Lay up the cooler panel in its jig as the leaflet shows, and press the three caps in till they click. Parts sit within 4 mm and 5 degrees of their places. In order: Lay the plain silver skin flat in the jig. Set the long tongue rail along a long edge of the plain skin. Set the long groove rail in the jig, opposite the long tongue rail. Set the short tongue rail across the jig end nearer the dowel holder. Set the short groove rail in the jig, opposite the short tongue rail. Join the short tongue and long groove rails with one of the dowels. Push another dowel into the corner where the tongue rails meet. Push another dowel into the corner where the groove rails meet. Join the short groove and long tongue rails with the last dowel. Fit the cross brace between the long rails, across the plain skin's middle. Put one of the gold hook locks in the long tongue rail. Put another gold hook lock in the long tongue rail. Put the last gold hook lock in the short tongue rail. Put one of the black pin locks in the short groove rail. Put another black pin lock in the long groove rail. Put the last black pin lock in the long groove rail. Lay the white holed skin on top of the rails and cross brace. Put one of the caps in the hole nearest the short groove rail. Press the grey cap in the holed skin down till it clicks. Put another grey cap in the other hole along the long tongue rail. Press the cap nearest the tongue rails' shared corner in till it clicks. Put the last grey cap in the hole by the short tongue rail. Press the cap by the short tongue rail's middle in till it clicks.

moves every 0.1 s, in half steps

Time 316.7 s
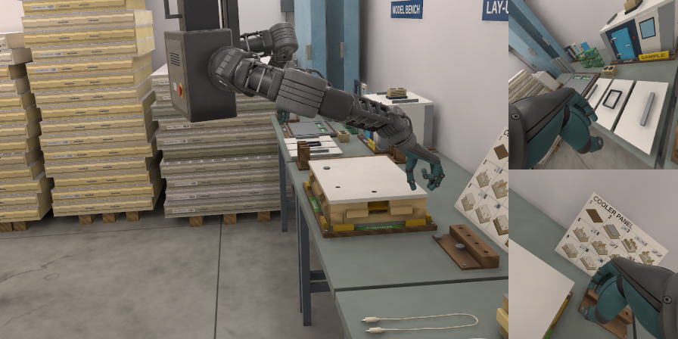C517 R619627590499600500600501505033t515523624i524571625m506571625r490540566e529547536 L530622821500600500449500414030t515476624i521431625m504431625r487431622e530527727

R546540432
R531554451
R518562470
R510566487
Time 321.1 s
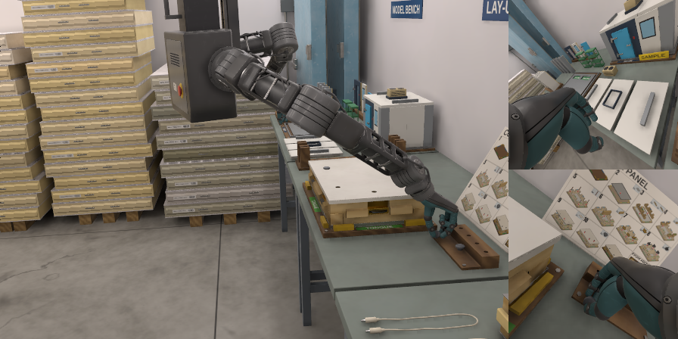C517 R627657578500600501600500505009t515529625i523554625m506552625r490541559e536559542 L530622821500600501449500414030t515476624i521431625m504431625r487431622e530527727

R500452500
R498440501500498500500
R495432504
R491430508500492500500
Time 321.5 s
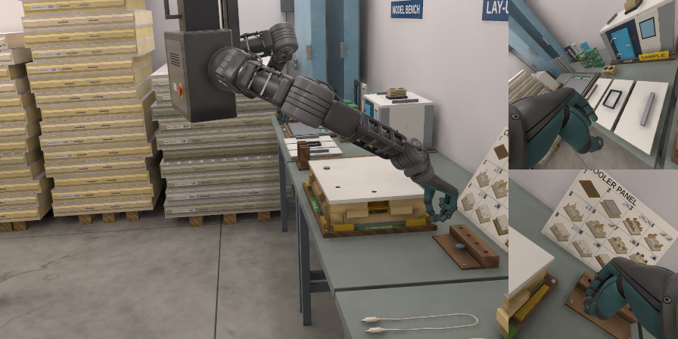C517 R626644579500600500600500507009t515529625i523554625m506552625r490541559e532553539 L530622821500600500449500414030t515476624i521431625m504431625r487431622e530527727

R482430514500486500500t500508498i500498500
R466434526501476502500
R450442540501464502500
R434458553500452500500
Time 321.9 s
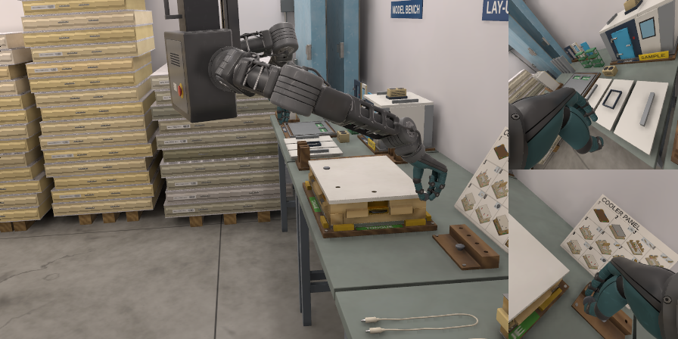C517 R617630585500600500596500528008t515530624i524555626m506552625r490541559e526545534 L530622821500600500449500414030t515476624i521431625m504431625r487431622e530527727

R423476562500446500500
R416490568501442502500
R416498568501440502500
R416500568500440500500
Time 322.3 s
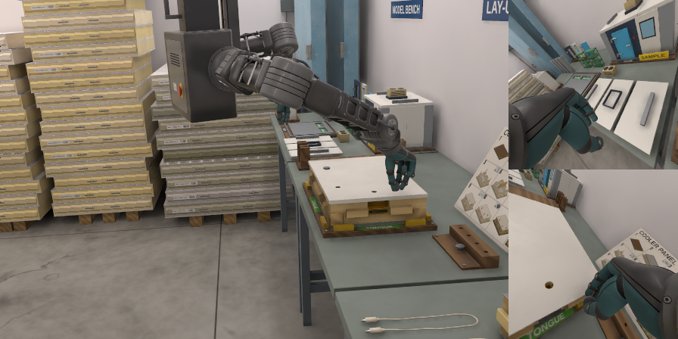C517 R599628600500600500575500566008t515530624i524555626m506552625r490541559e520540532 L530622821500600500449500414030t515476624i521431625m504431625r487431622e530527727

R414502568501440502500
R414502568501440502500
R416502568501440502500
R416502568501440502500
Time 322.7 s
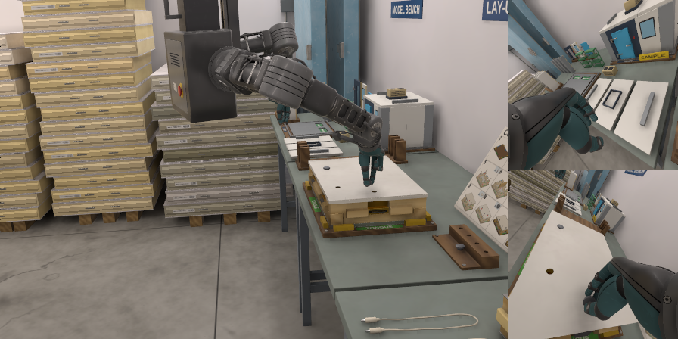C517 R581628614500600500538500592008t515530624i524555626m506552625r490541559e520539531 L530622821500600501449500414030t515476624i521431625m504431625r487431622e530527727

R416502568501440502500
R418502567501442502500
R425504559500446500500
R452512539500464500500
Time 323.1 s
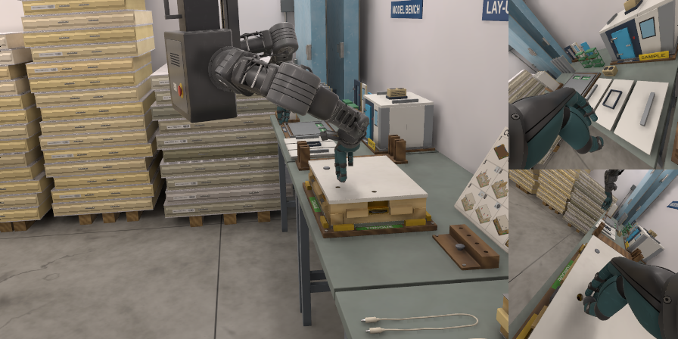C517 R564628627500600500498500600008t515530624i524555626m506552625r490541559e524544533 L530622821500600501449501414030t515476624i521431625m504431625r487431622e530527727

R479520516501484502500
R493520505
R497512503
R499506503500500500500
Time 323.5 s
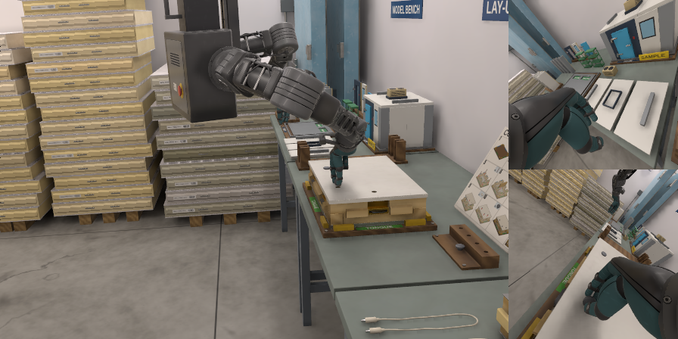C517 R562631629499600500494500600008t515530624i524555626m506552625r490541559e526547534 L530622821500600501449501414030t515476624i521431625m504431625r487431622e530527727

R500504500
hold
hold
hold
R503498501493500505500
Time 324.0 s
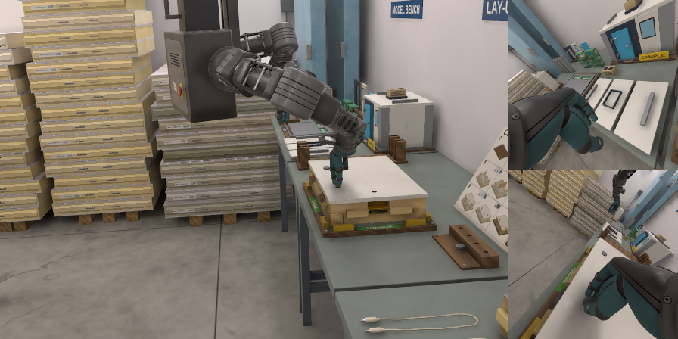C517 R562632629499600500494500600008t515530624i524555626m506552625r490541559e526547535 L530622821500600501449501414030t515476624i521431625m504431625r487431622e530527727

R503496503487500510500
R503494507483500512500
R501494506484500514500e527512517
R501494506484500514500
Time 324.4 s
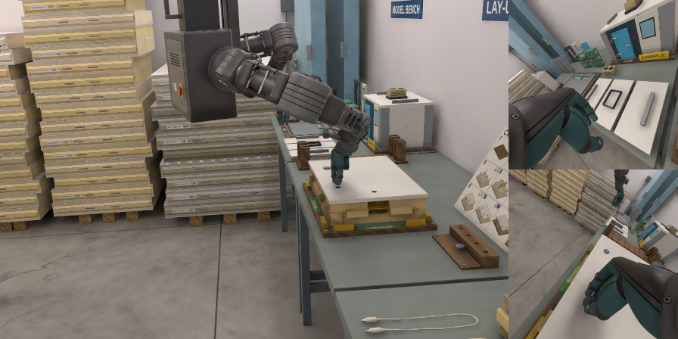C517 R562631629491599489494510599008t515530624i524555626m506552625r490541559e531550537 L530622821500600501449501414030t515476624i521431625m504431625r487431622e530527727

R504494505483500512500
R502496505485500511500
R502498504489500509500
R501498502492500508500
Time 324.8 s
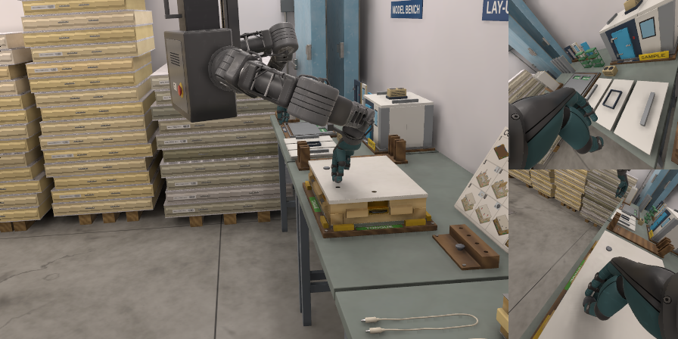C517 R563630630483596479492520598008t515530624i524555626m506552625r490541559e536553541 L530622821500600501449501414030t515476624i521431625m504431625r487431622e530527727

R501498502495500504500
hold
hold
hold
hold
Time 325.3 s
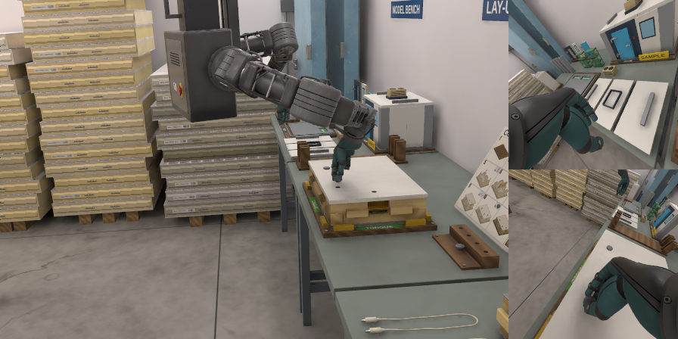C517 R563630630481595477492522597008t515530624i524555626m506552625r490541559e537554542 L530622821500600501449500414030t515476624i521431625m504431625r487431622e530527727

hold
R499502498503500507500
R501502497508500514500
R503500497509500516500
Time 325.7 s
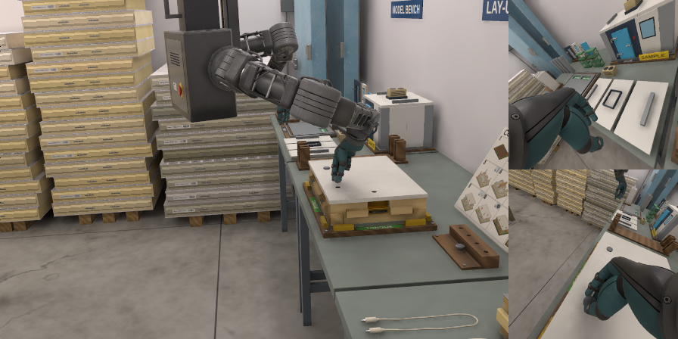C517 R563630630475595480491518598008t515530624i524555626m506552625r490541559e537554542 L530622821500600501449501414030t515476624i521431625m504431625r487431622e530527727

R505500496508500514500
R503500497509500511500
R502500499509500511500
R501502497506500508500
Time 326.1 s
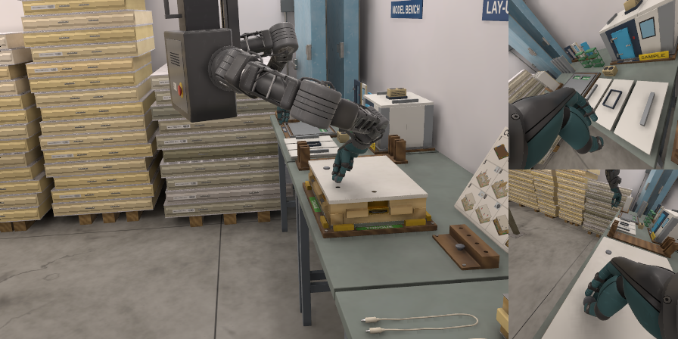C517 R563630630466593487489510599008t515530624i524555626m506552625r490541559e537555542 L530622821500600500449500414030t515476624i521431625m504431625r487431622e530527727

hold
R500500500501500502500
Ri499496498
hold
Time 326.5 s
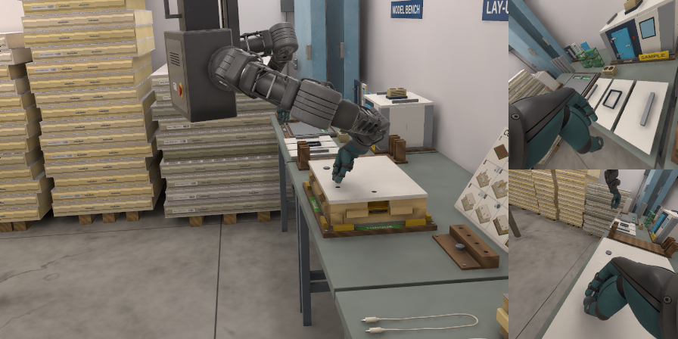C517 R563630629465593487489510599008t515530624i524554626m506552625r490541559e537555543 L530622821500600501449501414030t515476624i521431625m504431625r487431622e530527727

hold
hold
R503508501
R505514502
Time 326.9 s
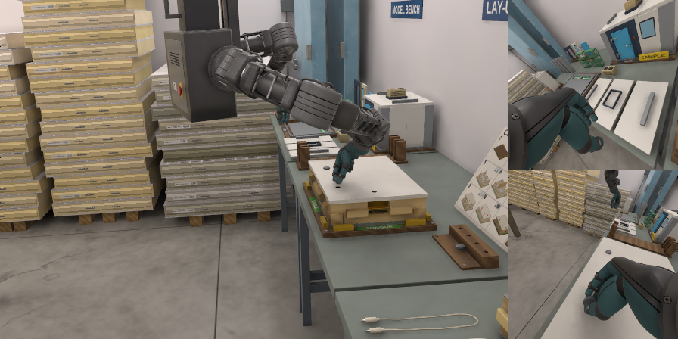C517 R563630629465593487489510599008t515530624i524554625m506552625r490541559e538555543 L530622821500600500449500414030t515476624i521431625m504431625r487431622e530527727

R503514503
R501512502t500505499i500498500m500498499
Rt500502500i500499500m500499500
Rt500499500i500501500m500501500
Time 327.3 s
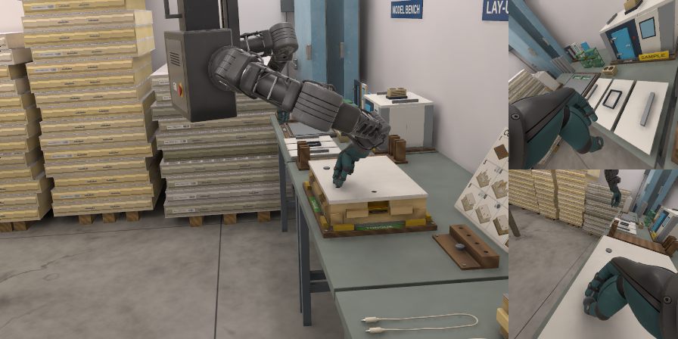C517 R564633630465593487489510599009t515529625i524554626m506552625r490541559e538557544 L530622821500600501449501414030t515476624i521431625m504431625r487431622e530527727

Rt500497499i500503499m500504500
Rt500495500i500506500m500506500
Rt500490500i500514500m500518500r500499503
Rt500496500m500520499r500499505
